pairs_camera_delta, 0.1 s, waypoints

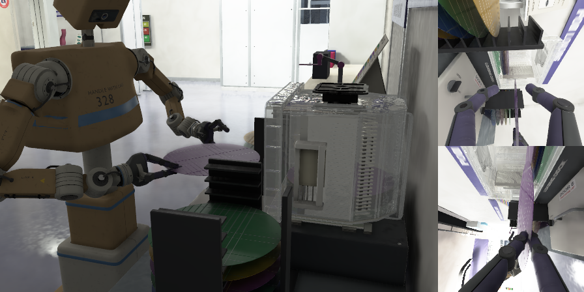R -129 37 1267, 78 -25 57, 7 95 32, 0, tips 0 23 143, 0 34 158. L 27 -25 1598, 65 21 -73, -2 -96 -29, 46, tips 0 34 145, 0 -29 146. Base. Camera 1455, -2 -96 -29

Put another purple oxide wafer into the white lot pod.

R: position x=+66 y=-10 z=+30 rotation rx=+0.3 ry=+12.6 rz=+3.7 thumb thumb_x=+0 thumb_y=+37 thumb_z=-41 index index_x=+0 index_y=-63 index_z=-21 | L: position x=+6 y=-20 z=+80 rotation rx=-0.1 ry=-1.6 rz=-1.0 grip=+6 thumb thumb_x=+0 thumb_y=+1 thumb_z=+1 index index_x=+0 index_y=-6 index_z=+1 | base forward=+0 left=+0 turn_left=+0.0
